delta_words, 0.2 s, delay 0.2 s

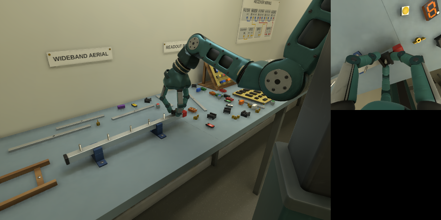R 42 303 625, 1 100 -1, 94 -1 -33, 28, tips 0 -23 152, 18 10 151, -21 12 152. Base. Camera 368, 0 44 90, 100 0 0

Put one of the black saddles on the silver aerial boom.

R down 2t500499500i501500500m499500500 B500500500
